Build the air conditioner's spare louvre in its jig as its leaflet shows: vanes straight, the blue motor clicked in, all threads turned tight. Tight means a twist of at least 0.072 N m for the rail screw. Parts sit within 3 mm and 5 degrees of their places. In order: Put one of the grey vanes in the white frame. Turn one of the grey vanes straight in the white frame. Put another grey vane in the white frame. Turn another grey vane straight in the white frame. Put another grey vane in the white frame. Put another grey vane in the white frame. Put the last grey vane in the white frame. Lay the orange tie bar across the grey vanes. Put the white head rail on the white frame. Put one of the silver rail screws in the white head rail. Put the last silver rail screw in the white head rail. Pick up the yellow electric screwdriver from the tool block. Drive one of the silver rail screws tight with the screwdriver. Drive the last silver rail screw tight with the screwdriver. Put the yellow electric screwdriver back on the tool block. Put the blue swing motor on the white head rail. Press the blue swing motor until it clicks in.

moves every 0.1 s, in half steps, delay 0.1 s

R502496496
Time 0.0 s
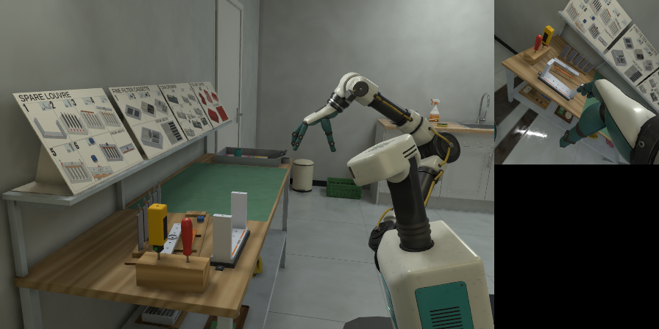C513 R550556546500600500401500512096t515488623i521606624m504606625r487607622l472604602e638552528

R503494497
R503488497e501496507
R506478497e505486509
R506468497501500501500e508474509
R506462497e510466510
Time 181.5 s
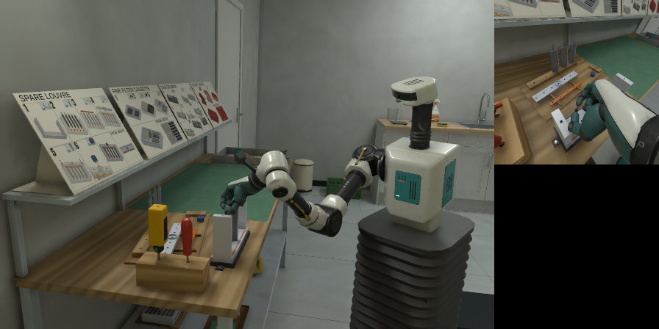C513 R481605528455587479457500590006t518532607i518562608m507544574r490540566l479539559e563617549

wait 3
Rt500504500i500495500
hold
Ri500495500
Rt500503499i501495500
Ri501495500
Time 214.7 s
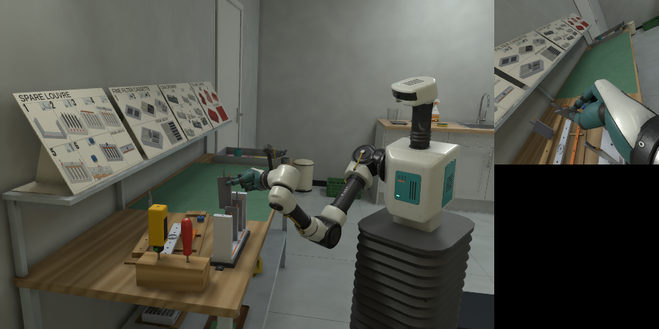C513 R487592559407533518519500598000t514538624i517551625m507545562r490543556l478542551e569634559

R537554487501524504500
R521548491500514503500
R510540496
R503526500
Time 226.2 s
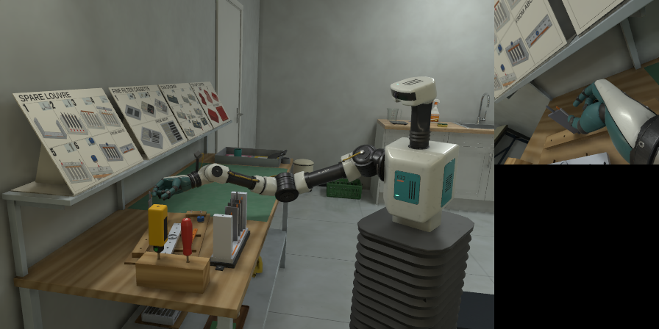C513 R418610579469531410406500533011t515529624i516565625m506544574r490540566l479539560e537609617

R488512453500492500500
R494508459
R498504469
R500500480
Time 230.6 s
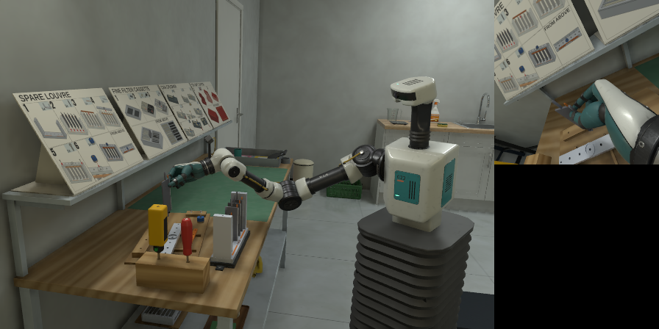C513 R435592563451539422417504555000t515539624i517552625m506545563r490543556l478542551e541620612

R576468469500540500500
R570476466499540501500
R567480463499540501500
R565486461501540501500
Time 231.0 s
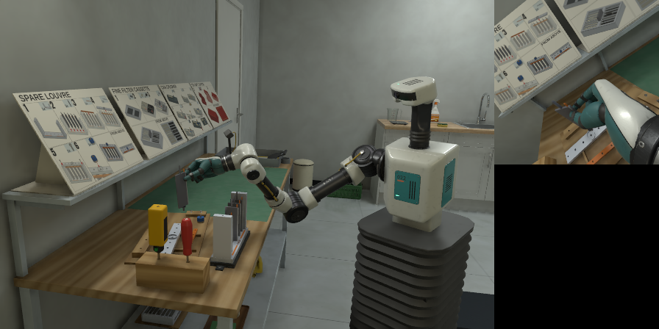C513 R447586559433539437433504574000t515539624i517552625m506545563r490543556l478542551e545626599

R565488458501540501500t504527488
R562492458501540501500
R563494456501540501500
R562498455501540501500
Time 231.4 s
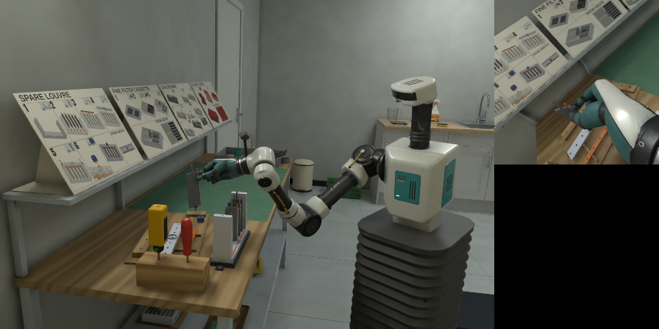C513 R461584552416537461459503591000t515539624i517552625m506545563r490543556l478542551e555628570

R562502455501540501500
R560506456501540501500
R560514459503540503500
R559524463501540504500
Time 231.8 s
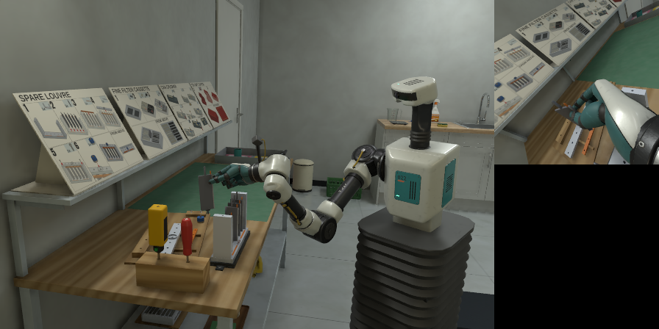C513 R472585544408536486486502599000t515539624i517552625m506545563r490543556l478542551e565626555

R557534465503540506500
R554542470503538506500
R552550476501536504500
R546554481501532504500t505527487i505475487
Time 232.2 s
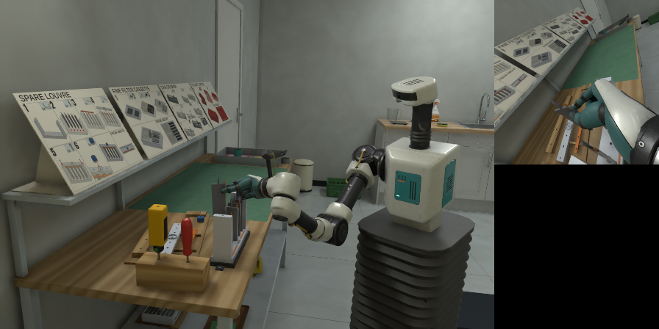C513 R484593539406532513514501599000t515539624i517552625m506545563r490543556l478542551e571626549

R534552487501526504500
R521546493501514501500
R510536499500506500500
R506526500
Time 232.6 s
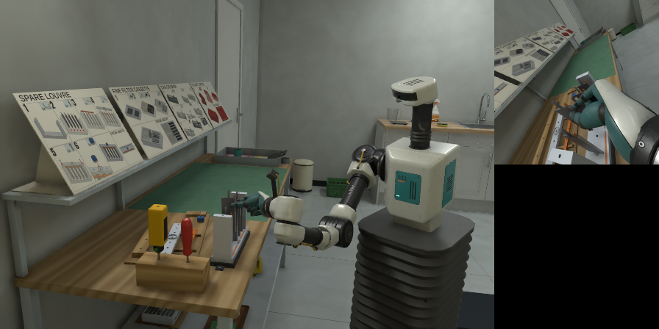C513 R489604538409530528529501596000t515539624i517552625m506545563r490543556l478542551e574627549

R503514500
hold
hold
R503496500
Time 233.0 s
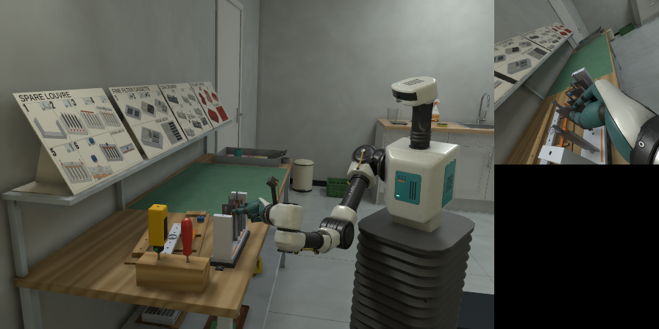C513 R489607538409530528529501596000t515539624i517552625m506545563r490543556l478542551e574628549

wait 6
R500496500
R499498499
hold
hold
hold
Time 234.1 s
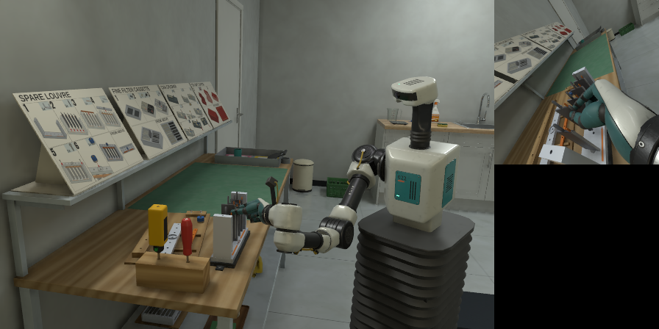C513 R489607537409530528529501596000t515539624i517552625m506545563r490543556l478542551e574628549

R503498500497502503500
R504500499493504504500
R504500499493502504500
R504498499494502503500
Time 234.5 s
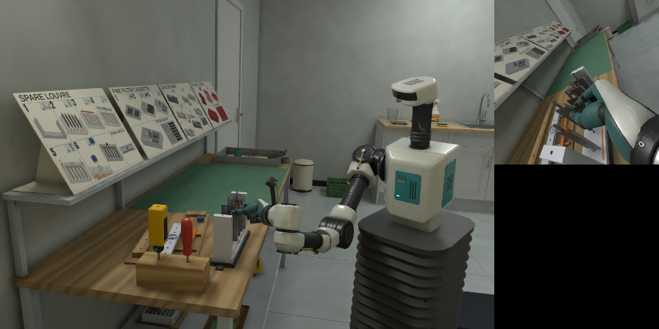C513 R489608537409530528531504595000t515539624i517552625m506545563r490543556l478542551e574628549

hold
R503496500
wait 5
R501500501
R500504503
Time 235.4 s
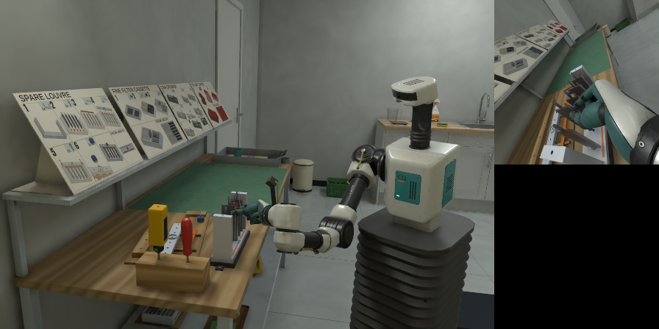C513 R489608537409529528532506595000t515539624i517552625m506545563r490543556l478542551e574627549

R500506503
hold
hold
R503498500
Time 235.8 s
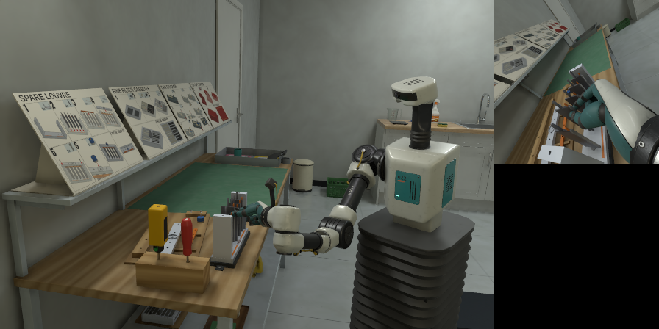C513 R488609538409529528532506595000t515539624i517552625m506545563r490543556l478542551e574628549

hold
R503500500
R503502500
R503504500
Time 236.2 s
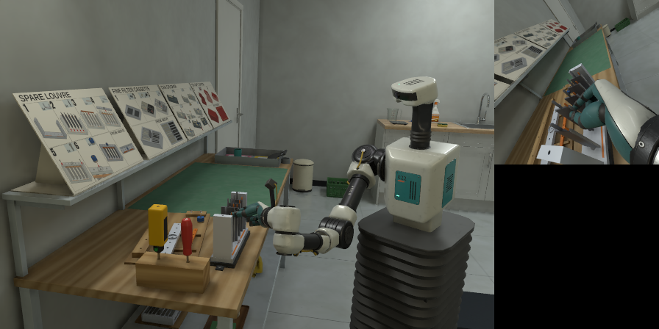C513 R488610538409529529532506595000t515539624i517552625m506545563r490543556l478542551e574628549

R503504500
hold
hold
R500492500
R500484500
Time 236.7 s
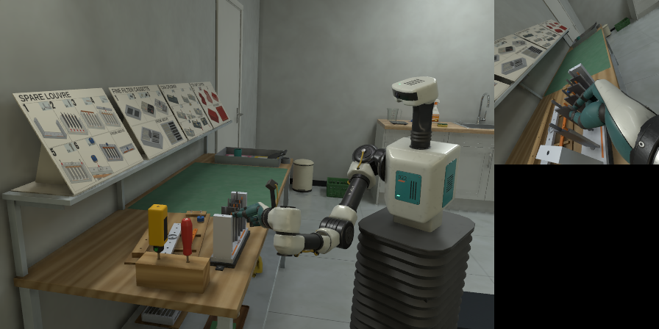C513 R489610538409529529532506595000t516539624i517552625m506545563r490543556l478542551e574628549

R501482501
hold
hold
hold
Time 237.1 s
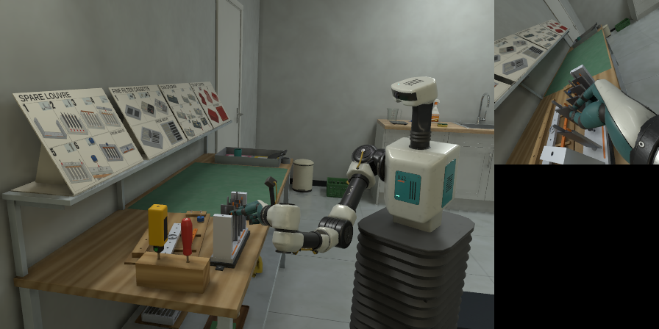C513 R488608538409530528532506595000t515539624i517552625m506545563r490543556l478542551e573627549

Rt506527487
hold
hold
R503502500
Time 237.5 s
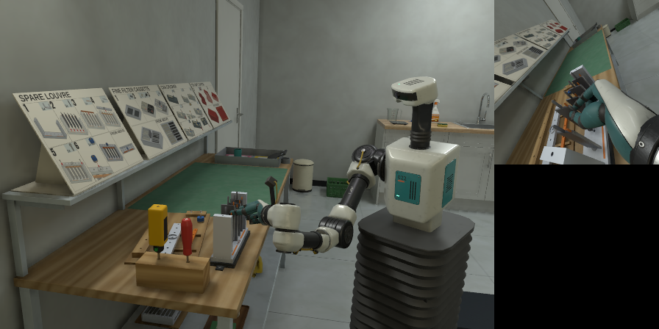C513 R488608538409529528532506595000t516539624i517552625m506545563r490543556l478542551e574627549

R503506500
hold
hold
R503496500
